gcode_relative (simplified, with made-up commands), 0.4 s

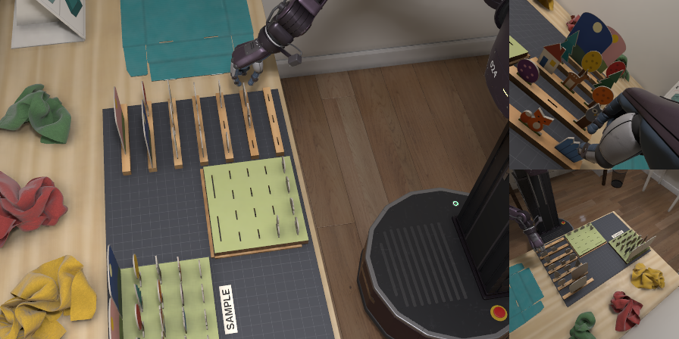R 590 -236 94, 8 0 -100, 100 -1 8, 6, tips 13 26 104, 13 53 105, 5 37 62, -8 34 55, -18 33 50. Base. Camera 727 744 1206, -9 -55 -83, -99 16 0

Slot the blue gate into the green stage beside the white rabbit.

G91 G1 X1.0 Y-1.1 Z-2.4 A0.0 B0.0 C0.0 S6.8
